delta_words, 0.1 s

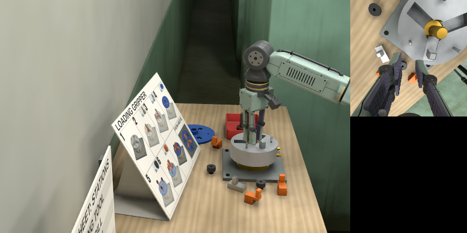R 232 651 1339, 1 100 0, 83 -1 56, 23. Base. Camera 1656, 0 40 92, 100 0 0

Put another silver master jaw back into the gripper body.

R left 35 down 21 near 36 ccw 10 B500500500
